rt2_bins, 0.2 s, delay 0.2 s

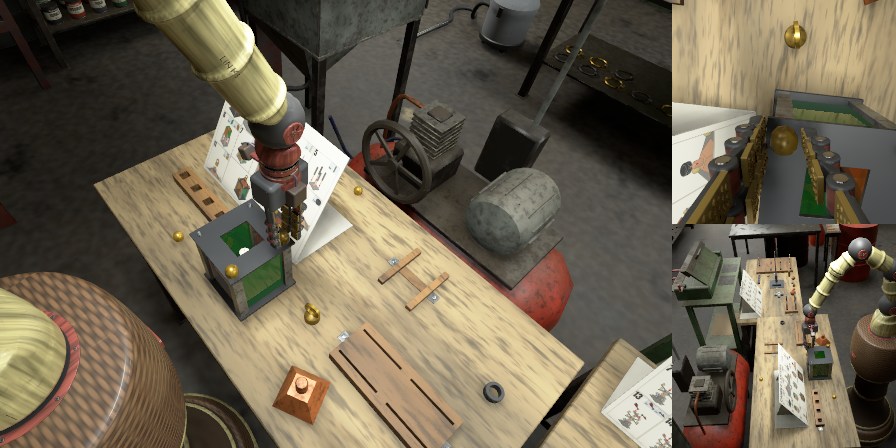R 482 -77 200, -1 1 -100, -100 3 1, 31. Camera 139 -424 863, 51 34 -79, 61 -79 6

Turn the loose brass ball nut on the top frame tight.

0 128 128 128 128 128 211 194
